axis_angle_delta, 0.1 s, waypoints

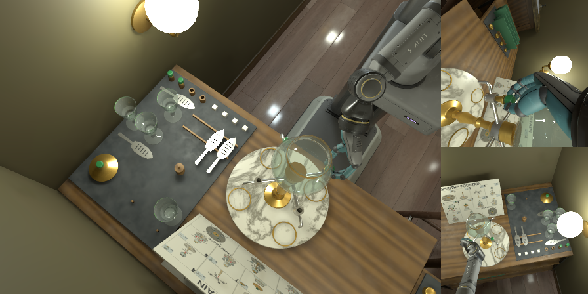R 523 -25 288, 46 -25 -85, 50 87 1, 13, tips 13 27 104, 21 53 105, 5 52 105. Base. Camera 864 -107 1044, -27 -21 -94, -60 80 0

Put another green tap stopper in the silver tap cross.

position: 0.0 0.0 -0.3; rotation: -0.84 -0.54 0.01 0.7; gripper: 0.0; thumb: 0.2 1.7 -0.5; index: -0.2 -0.8 -0.2; middle: 0.0 -0.9 -0.4
base: 0.0 0.0 0.0
